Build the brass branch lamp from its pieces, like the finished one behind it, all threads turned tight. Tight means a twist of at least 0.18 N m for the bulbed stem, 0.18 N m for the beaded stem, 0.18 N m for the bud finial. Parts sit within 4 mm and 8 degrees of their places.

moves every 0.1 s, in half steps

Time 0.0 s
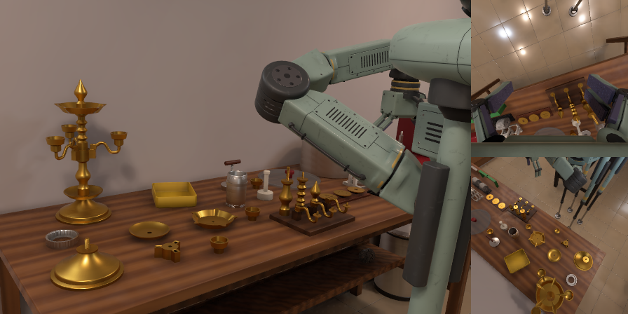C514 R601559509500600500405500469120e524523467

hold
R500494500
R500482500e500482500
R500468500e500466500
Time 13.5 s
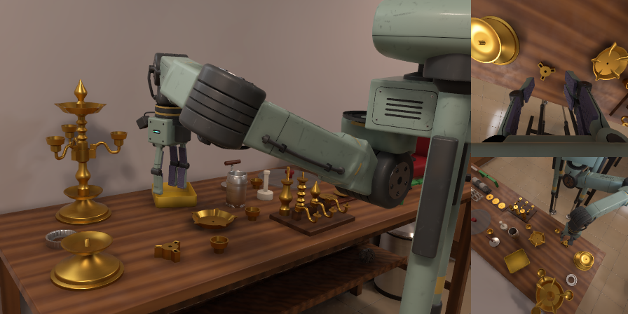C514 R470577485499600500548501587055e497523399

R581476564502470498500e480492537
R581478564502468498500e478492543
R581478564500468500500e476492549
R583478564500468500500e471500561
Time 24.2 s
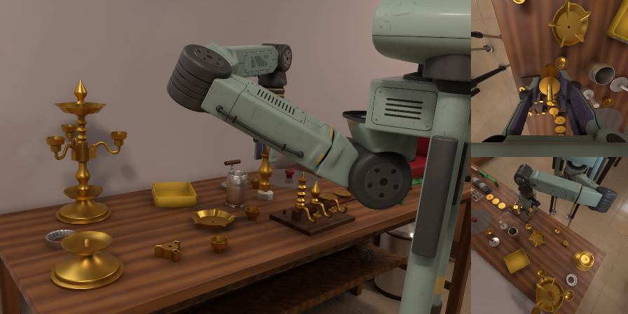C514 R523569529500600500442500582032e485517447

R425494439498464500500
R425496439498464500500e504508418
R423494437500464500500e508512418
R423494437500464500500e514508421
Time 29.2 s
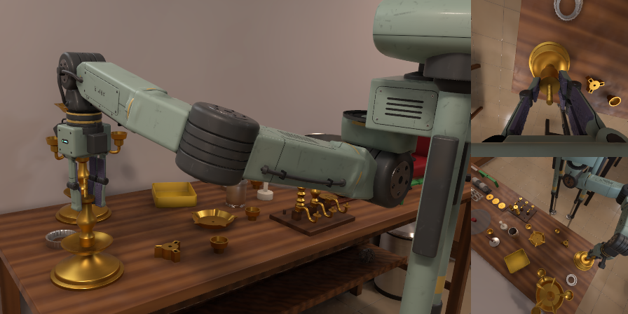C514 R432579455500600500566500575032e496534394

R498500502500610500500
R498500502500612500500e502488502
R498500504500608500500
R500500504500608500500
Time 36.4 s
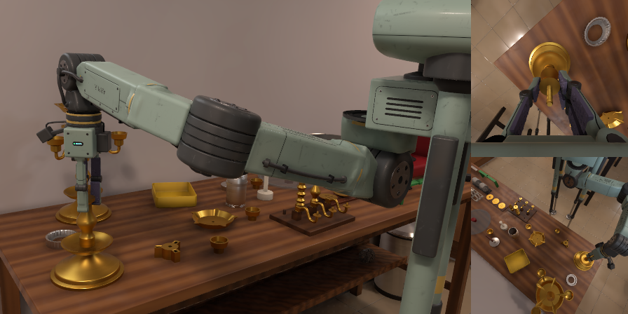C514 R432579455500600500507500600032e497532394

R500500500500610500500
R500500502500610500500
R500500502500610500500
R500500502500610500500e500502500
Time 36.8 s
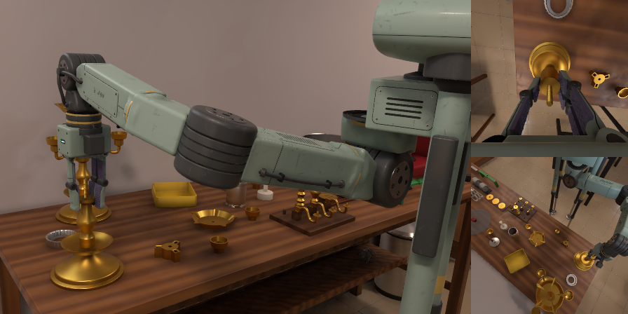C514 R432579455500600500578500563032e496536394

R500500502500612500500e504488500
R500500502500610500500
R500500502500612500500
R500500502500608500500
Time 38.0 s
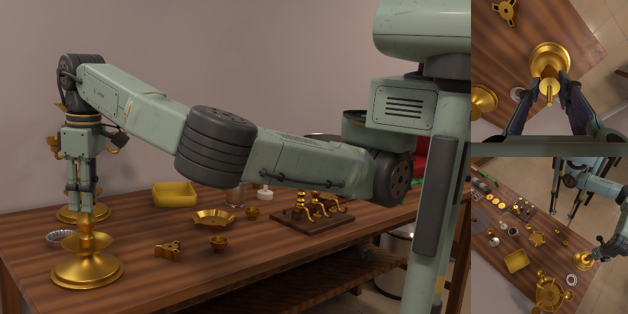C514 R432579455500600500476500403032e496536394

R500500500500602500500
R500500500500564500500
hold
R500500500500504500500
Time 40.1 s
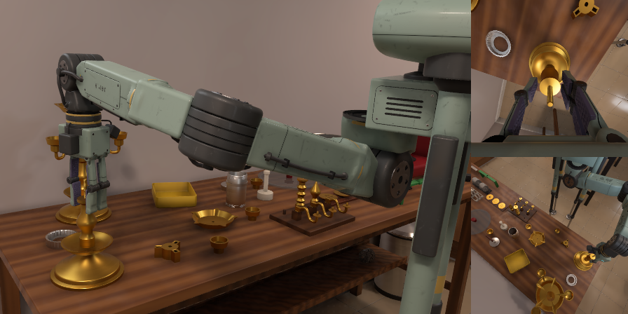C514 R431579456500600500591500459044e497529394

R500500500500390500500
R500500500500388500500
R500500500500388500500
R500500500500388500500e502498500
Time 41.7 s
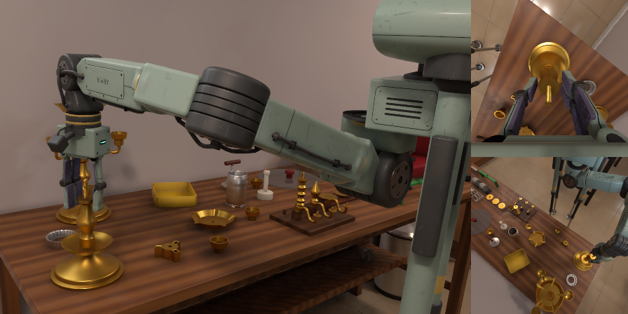C514 R431580455500600500403500524044e499523395

R500500502500388500500
R500500500500400500500
R500498500500436500500
hold
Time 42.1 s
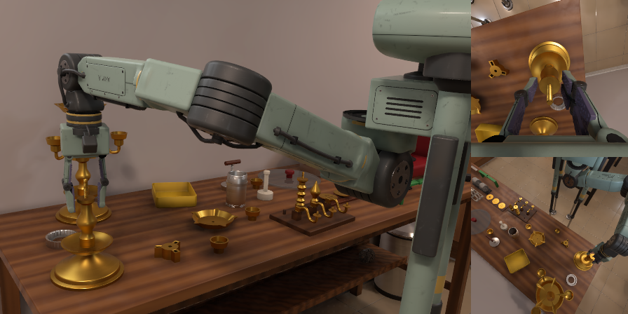C514 R431579456500600500410500457044e500521396

hold
R500500500500500500475
hold
hold
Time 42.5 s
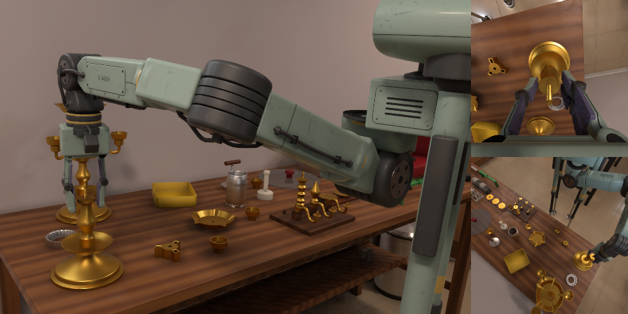C514 R431579456500600500411500455040e500521396

hold
hold
hold
hold
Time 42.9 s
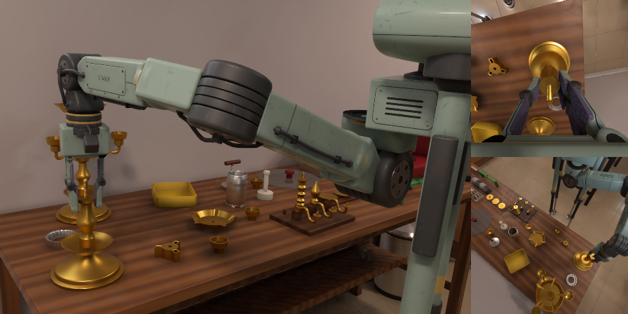C514 R431579456500600500410500455032e500521396

hold
R500500500500508500500
R500500500500546500500
R500500500500588500500
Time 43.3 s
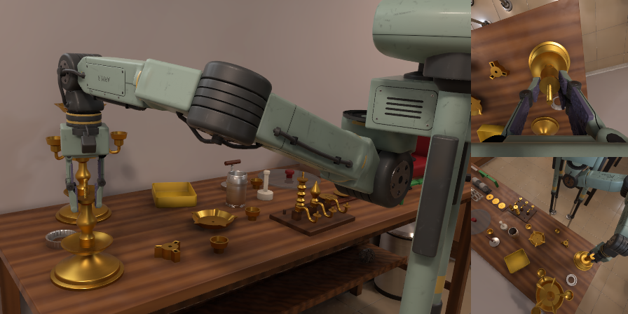C514 R431579456500600500405500468032e499522396

R500502500500608500500
R498502500500608500500e490532494
R498502500500608500500
R498502500500610500500
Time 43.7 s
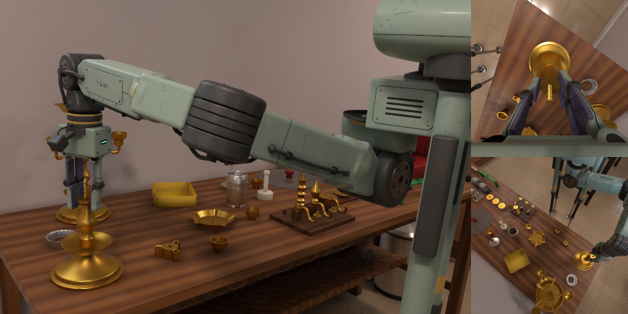C514 R432579456500600500412500547032e498528394

R498502500500612498500
R498502500500610498500
R496502500500610500500
R496502500500610500500
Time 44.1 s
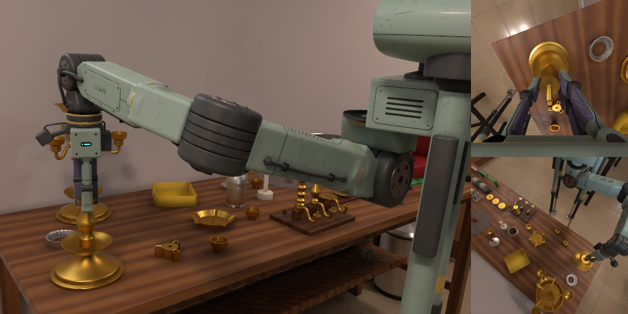C514 R432579455500600500475500597032e497532394

R496502502500612500500
R498502502500610500500
R498502502500610500500
R498502504500612500500e498504502
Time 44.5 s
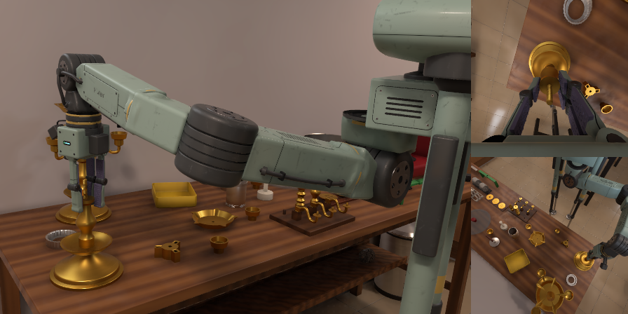C514 R432579455500600500555500583032e496535394

R498502504500610500500e502490502
R498502504500610500500
R500502504500610500500
R500502504500612500500
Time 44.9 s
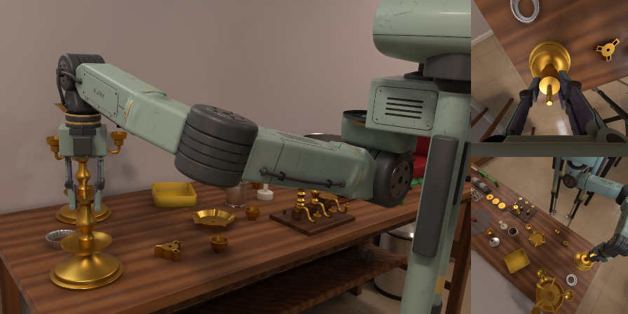C514 R431580455500600500599500515032e496536394

R500502504500610500500e502488502
R500502504500610498500
R502502504500612498500
R502502504500610498500
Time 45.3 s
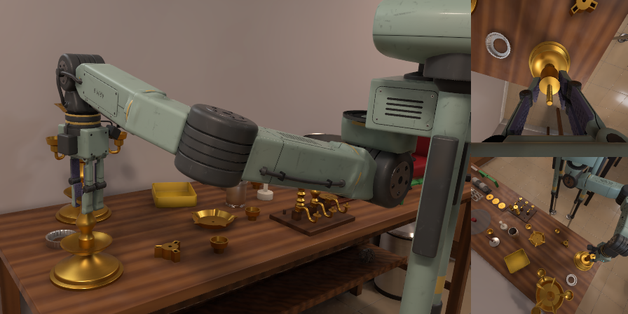C514 R431580455499600500578500437032e496536394

R502502504500610498500e500496502
R502502504500612498500e502486502
R504502504500612498500
R504502504500612498500
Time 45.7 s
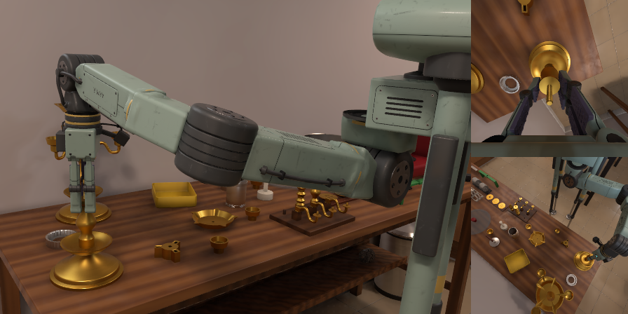C514 R431580455499600500507500400032e496535394

R504502502500612498500
R504502502500604498500
R504502502500564500500
R504500502500524500500
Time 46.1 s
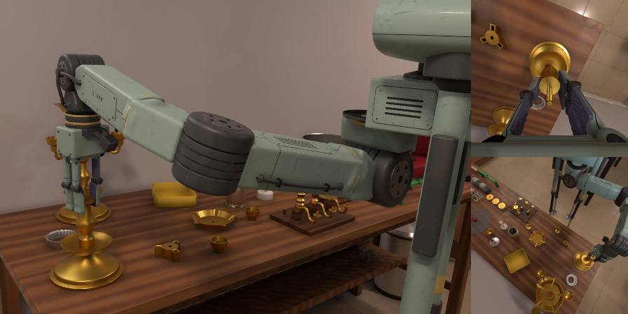C514 R431580456500600500442500419032e495538394

hold
hold
R502500500500500498512
hold
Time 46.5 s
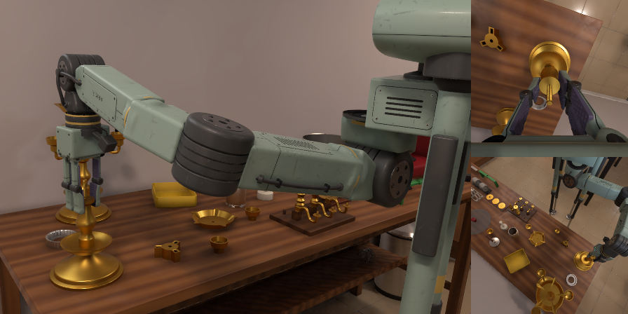C514 R431580456500600500440500420032e495538394

hold
R502500502500498500500
hold
hold
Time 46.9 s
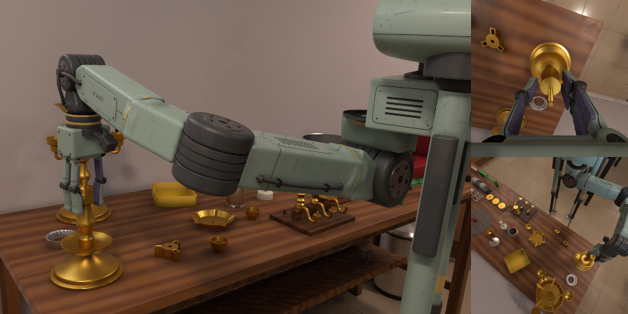C514 R432580456500600500440500420044e495538394

R500500500500492500500
R500500500500456500500
R500500500500416500500
R500500500500396500500
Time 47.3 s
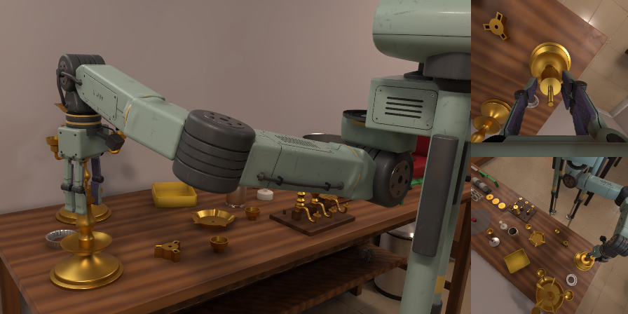C514 R431580456500600500469500405044e495537394

R500502500500394500500
R500502500500392500500
R500500500500392500500
R500500500500392500500
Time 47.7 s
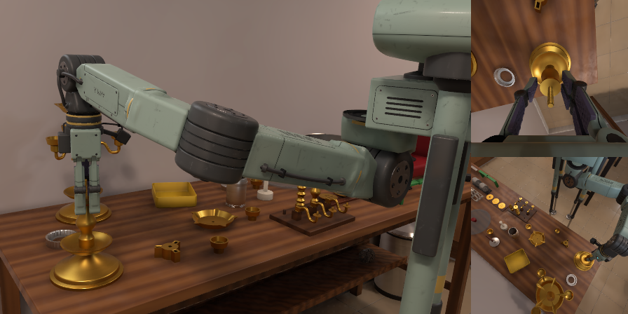C514 R432580456500600500547500412044e496534394

R500500500500392500500
R500498500500394500500
R500500498500402500500
R500500498500436500500
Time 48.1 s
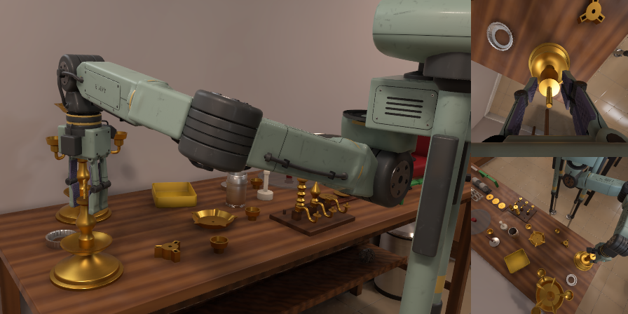C514 R432580456500600500596500470044e497530394

hold
hold
R500500500500500500475
hold
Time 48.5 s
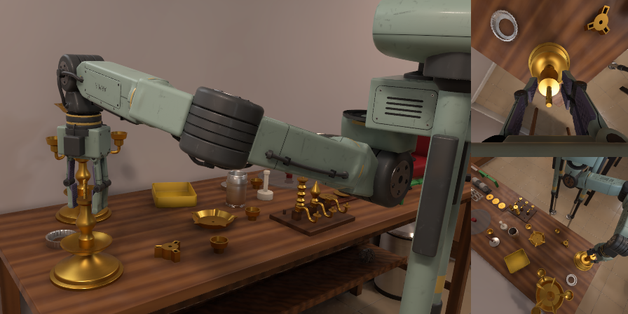C514 R432580456500600500598500480043e497529394

hold
hold
hold
hold
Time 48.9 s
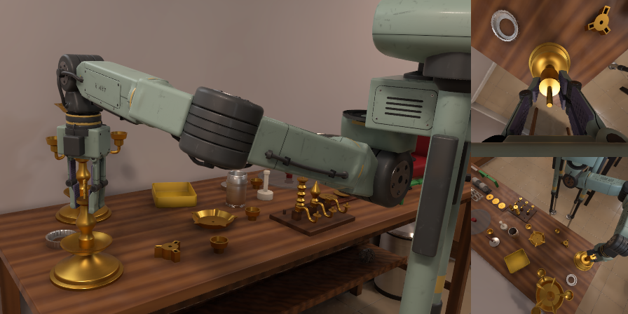C514 R431580456500600500598500480032e497529394

hold
hold
R502500500500506500500
R502502500500540500500
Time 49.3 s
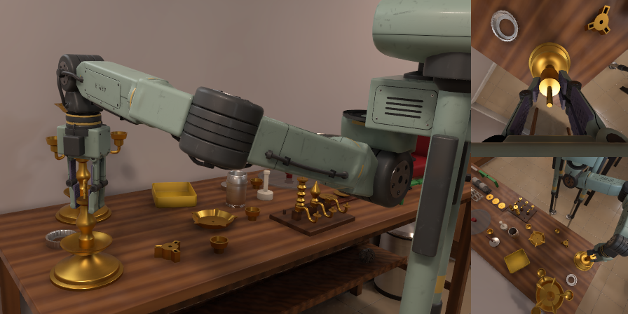C514 R431580456500600500598500479032e497529394

R502502500500576500500
R502502500500592500500
R502502500500594500500
R502502500500594500500
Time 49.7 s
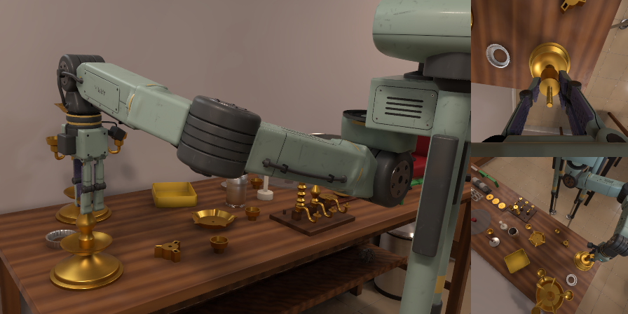C514 R432580456500600500568500426032e496533394

R500504500500596500500
R500504502500596500500
R500504502500594500500
R500504502500594500500
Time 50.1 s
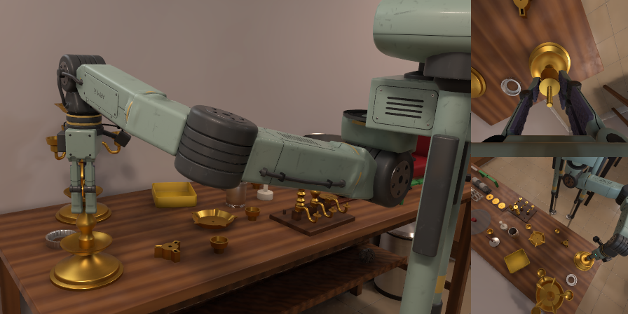C514 R432580455500600500504500400032e496536394

R500504502500590500500
R500504502500556500500
R500504502500522500500
hold
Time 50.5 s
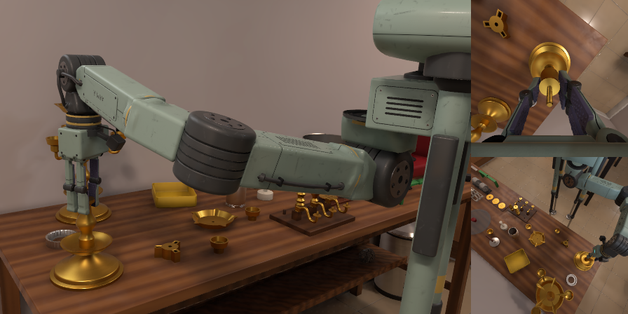C514 R431580455500600500463500407032e495537394

hold
R502504502500502500514
hold
hold
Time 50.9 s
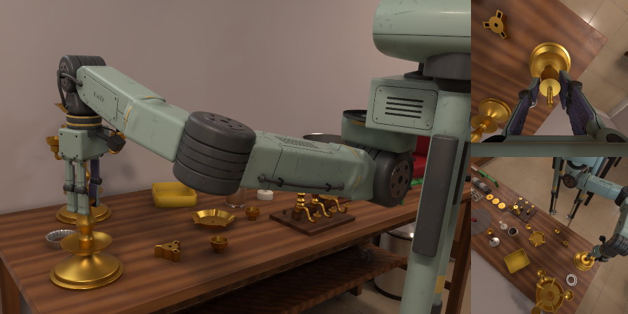C514 R432580456500600500462500407037e495538393

R500500502500502500500
hold
hold
hold
hold
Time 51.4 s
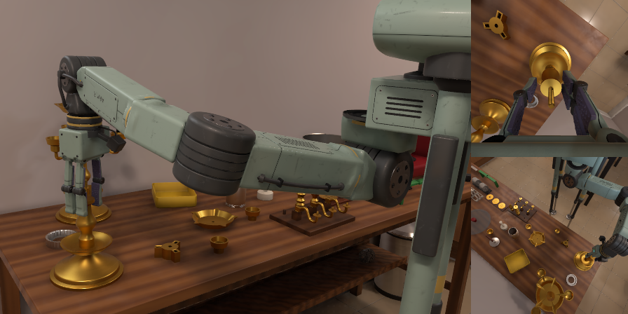C514 R432580456500600500462500408046e495538394

R522500489
R547500480
R567502477
R577508480500500498534
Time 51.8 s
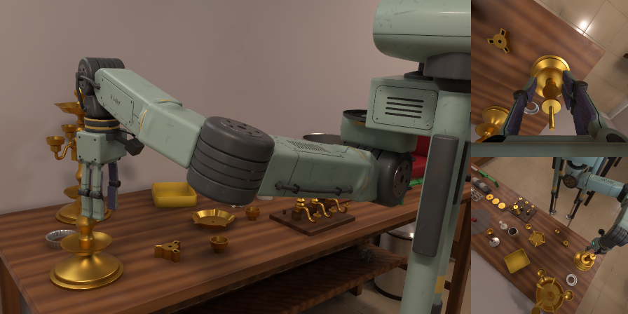C514 R443581452499600500462500408046e501538387

R572520501500502498500
R563532525
R556548550500502498500
R551554564500504498500
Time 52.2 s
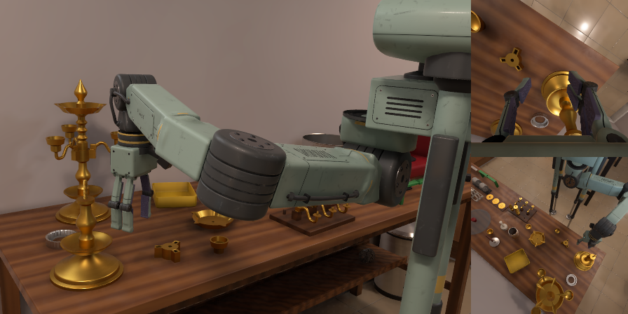C514 R456589459500600500460500408071e504541382

R553554572
R553552572500502500500
R549548568500502500500
R545540564
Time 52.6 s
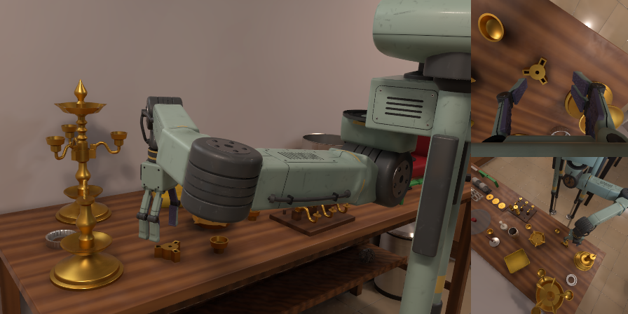C514 R467600474500600499458499409080e498545388

R532528547502502498500
R521518527
R511508512
hold
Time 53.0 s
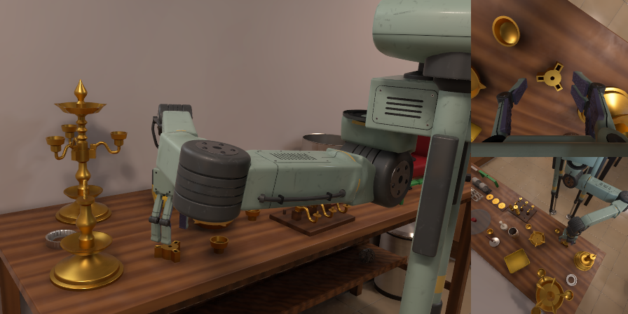C514 R472603479500600500458500409080e495547392

hold
hold
hold
R498516502500498500500
R496534502500494500500
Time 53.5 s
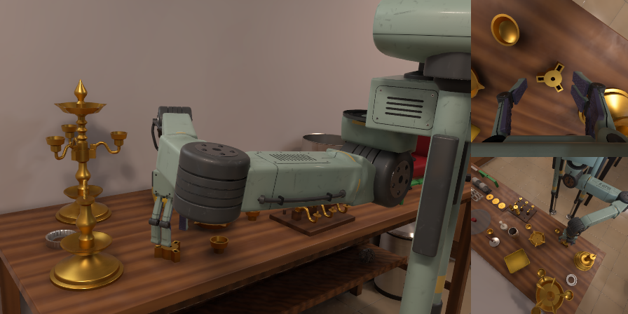C514 R471606480500600500459500409080e495547392

R496542502500494500500
R498542502500496500500
R500534500
R500522500
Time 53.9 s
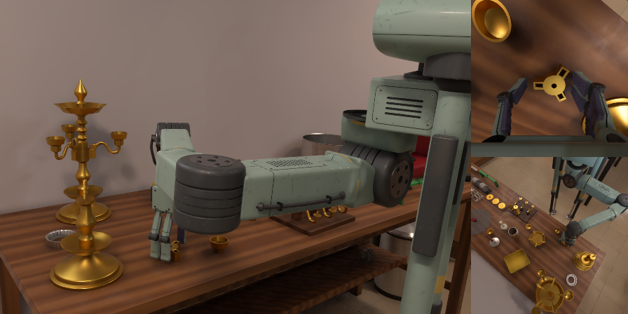C514 R471614480501600500461500408080e494551392

R500510500
hold
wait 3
R500500500500500500460
R500500500500500500460
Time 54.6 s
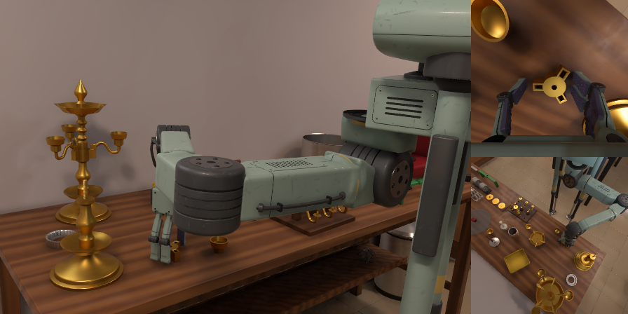C514 R471614480500600500461500408079e494552392

R500500500500500500460
R500500500500500500460
hold
hold
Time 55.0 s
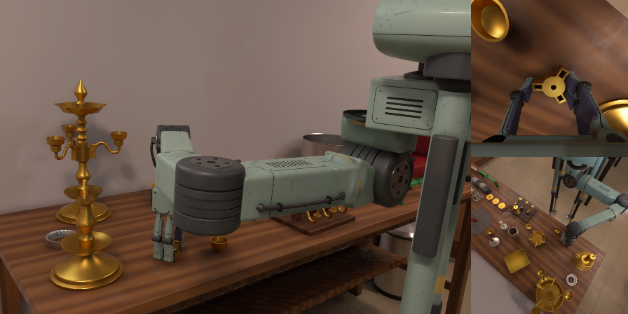C514 R471614480500600500461500408054e494552392

hold
hold
hold
hold
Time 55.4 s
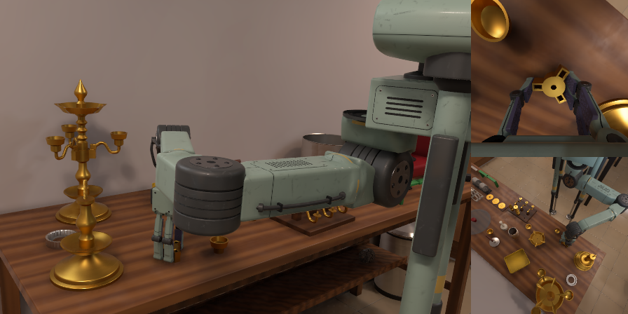C514 R471614480500600500461500408054e494552392

R500486500
R498458500
R494428496500492500500
R483404489500482500500
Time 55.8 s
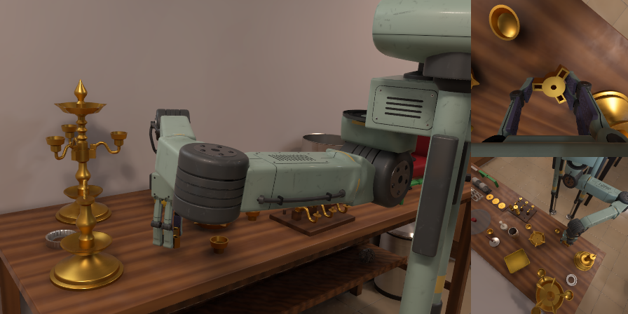C514 R470603479500600500465501406054e494548392

R469398481500470500500
R455404474498454500500
R443416469498440500500
R436428465500434500500
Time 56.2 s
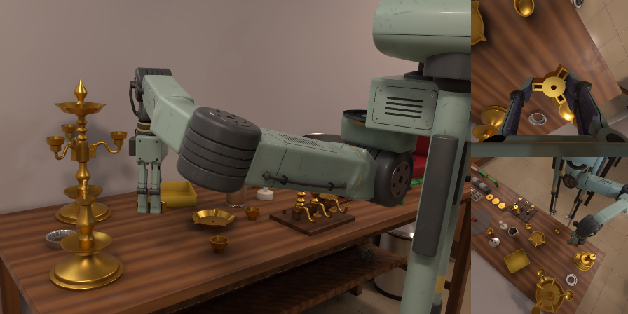C514 R459583473501600500502500400054e497536392

R434436463500432502500
R434440461498430502500
R432438461500428500500
R432440463500430500500
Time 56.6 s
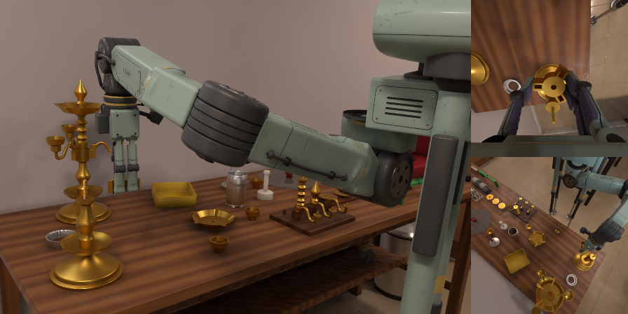C514 R444570465501600501553500415054e498528394

R432440463498432502500
R438444465498436502500
R449456468500442502500
R461480478500452502500
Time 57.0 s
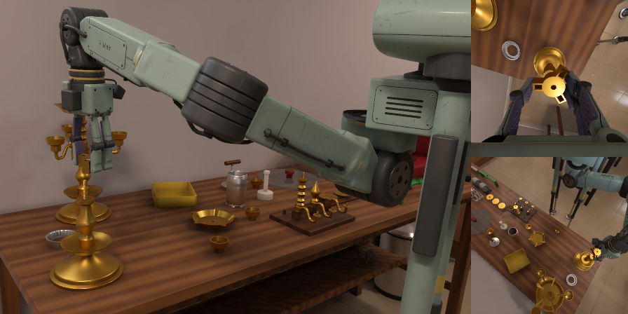C514 R432559457500600501586500449054e498521399

R475506487498464500500
R490520494498476500500
R496518498500486502500
R500508498
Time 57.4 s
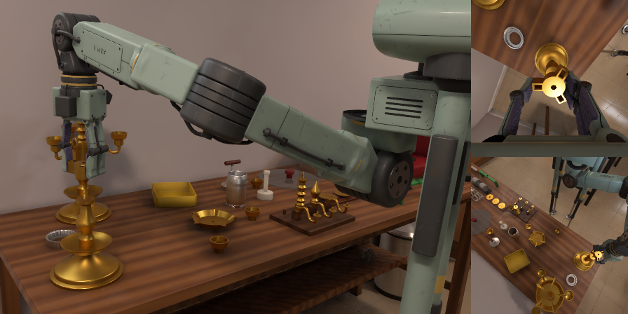C514 R429562456500600500593501463054e497521399

hold
hold
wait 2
R500508500
R500516500500498498500
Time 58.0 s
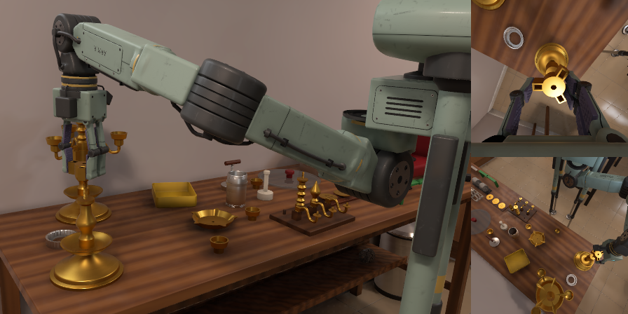C514 R430563456500600500593501463054e497521399

R500518500
R500514502
R500508502
hold
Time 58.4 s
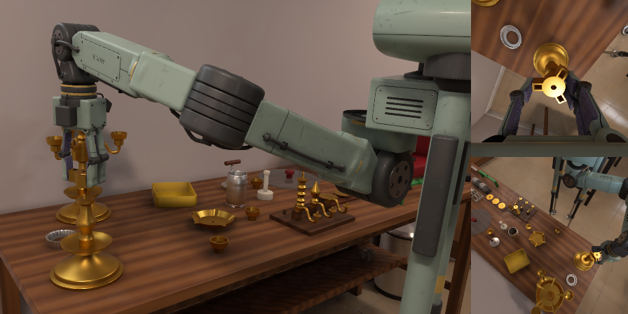C514 R430567456501600500593499464054e497523398

hold
R500516502
R500534502
R500538500
